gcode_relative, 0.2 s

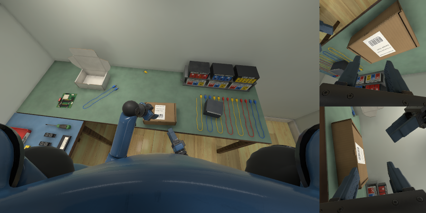R 313 -64 128, 91 42 0, 0 0 100, 60. L 410 40 204, 31 -40 -86, 79 61 0, 52. Base. Head 0 62. Camera 93 0 881, 47 0 -88, 0 -100 0

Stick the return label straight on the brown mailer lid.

T1 G91 G1 X0.5 Y0.0 Z-0.1
T2 G91 G1 X0.2 Y0.6 Z0.4 A0.0 B0.0 C0.0 S60.2
